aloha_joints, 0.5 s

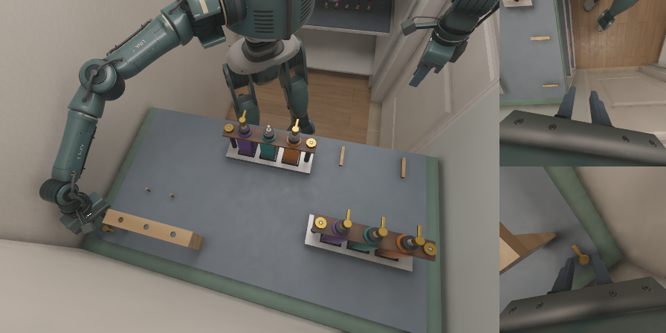R joints 82 75 -108 38 -69 59 -72, 406 -745 40, 21 -13 -97, 51 -84 22, 33. L joints 126 50 -116 105 112 -87 86, 438 239 244, 0 0 -100, -60 80 0, 27. Torso joints 427. Base. Camera 729 -301 783, -40 7 -91, 37 92 -9
[2.199, 0.867, -2.029, 1.828, 1.961, -1.519, 1.507, 0.24, 1.437, 1.302, -1.881, 0.670, -1.201, 1.032, -1.249, 0.30, 0.427, 0.000, 0.000, 0.000]

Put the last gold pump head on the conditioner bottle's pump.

[2.199, 0.867, -2.029, 1.828, 1.961, -1.519, 1.507, 0.24, 1.388, 1.276, -1.874, 0.632, -1.163, 1.000, -1.280, 0.30, 0.427, 0.000, 0.000, 0.000]
